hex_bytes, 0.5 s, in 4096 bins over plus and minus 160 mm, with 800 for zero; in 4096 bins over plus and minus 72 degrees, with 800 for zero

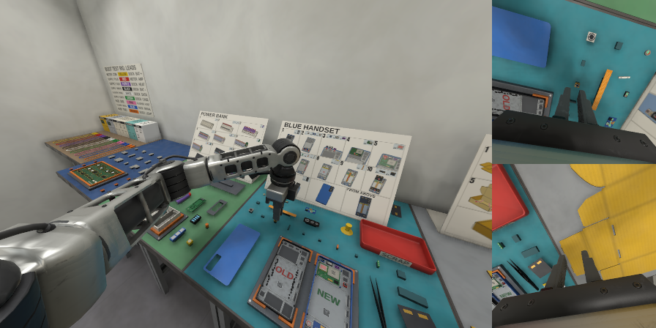R 446 337 102, 0 100 0, 76 0 -65, 29. L 100 374 387, 0 100 0, 50 0 87, 15. Base. Camera 421, 0 46 89, 100 0 0

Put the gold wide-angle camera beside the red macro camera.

800800800800800800BC585D82F845800800800DD9800800800
